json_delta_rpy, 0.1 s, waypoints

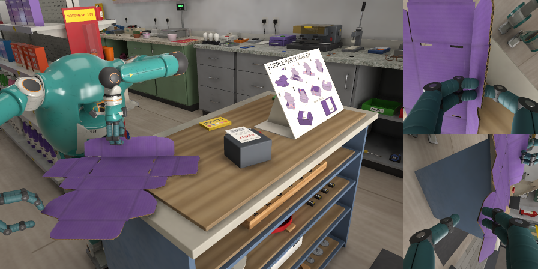R 589 -402 8, 9 81 -58, 8 57 82, 39, tips 0 -29 145, 12 27 147, -12 28 147. L 469 -77 56, 9 -9 -99, -70 70 -13, 1, tips 0 21 127, 12 4 126, -12 3 129. Base. Camera 1403 -489 513, -70 59 -41, 67 74 -5

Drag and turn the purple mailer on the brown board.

{"right": {"position": {"x": 10.3, "y": 36.0, "z": -0.2}, "rotation": {"roll": 0.0, "pitch": 0.2, "yaw": 0.0}, "thumb": {"thumb_x": 0.0, "thumb_y": 0.1, "thumb_z": 0.0}, "index": {"index_x": 0.0, "index_y": 0.1, "index_z": -0.1}, "middle": {"middle_x": 0.0, "middle_y": 0.0, "middle_z": -0.1}}, "left": {"position": {"x": -0.1, "y": -0.1, "z": 0.4}, "rotation": {"roll": 0.2, "pitch": 0.0, "yaw": 0.5}, "grip": 0.00, "thumb": {"thumb_x": 0.0, "thumb_y": -8.8, "thumb_z": -3.5}, "index": {"index_x": 0.0, "index_y": 5.8, "index_z": -2.4}, "middle": {"middle_x": 0.0, "middle_y": 5.0, "middle_z": -3.0}}, "base": {"forward": -0.4, "left": 0.1, "turn_left": 0.0}}
